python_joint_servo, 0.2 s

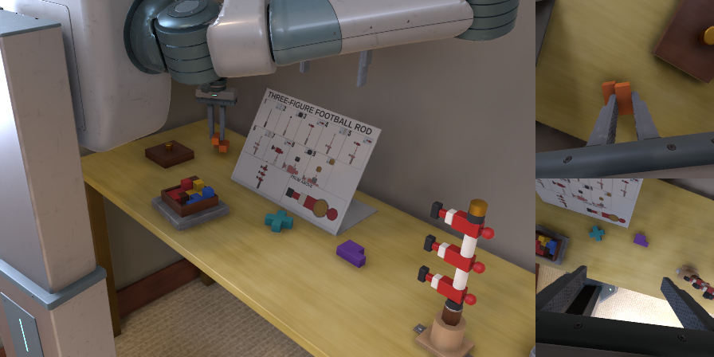R joints 108 58 -88 130 -72 97 -107, 445 -276 467, 0 0 -100, 0 -100 0, 128. L joints 74 29 -107 57 92 -62 -124, 720 303 62, 0 0 -100, -45 89 0, 23. Torso joints 842. Base. Camera -528 -828 813, 71 52 -48, 60 -80 3
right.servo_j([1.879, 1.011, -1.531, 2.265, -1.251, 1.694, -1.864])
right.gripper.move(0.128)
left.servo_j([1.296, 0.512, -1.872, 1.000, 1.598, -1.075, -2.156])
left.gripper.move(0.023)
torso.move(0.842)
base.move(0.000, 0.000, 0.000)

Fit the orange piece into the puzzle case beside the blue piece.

right.servo_j([1.877, 1.012, -1.531, 2.268, -1.254, 1.692, -1.863])
left.servo_j([1.393, 0.575, -1.893, 1.168, 1.595, -1.128, -1.979])
left.gripper.move(0.000)
torso.move(0.844)
